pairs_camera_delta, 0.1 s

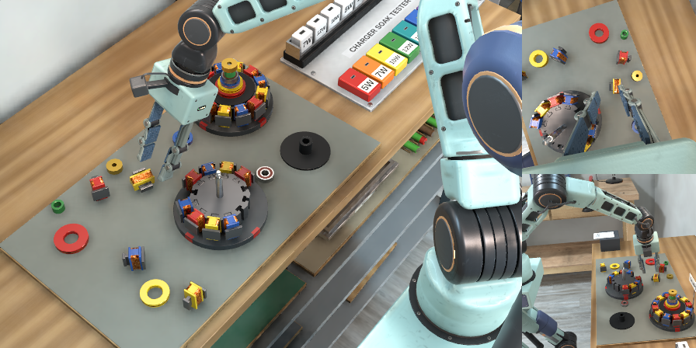R -178 -25 1336, -34 71 61, -69 -63 35, 43. Base. Camera 1106, 0 -64 -77

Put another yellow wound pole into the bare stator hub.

position x=-4 y=+4 z=+17 rotation rx=-2.8 ry=-1.3 rz=+9.4 | base forward=+0 left=+0 turn_left=+0.0
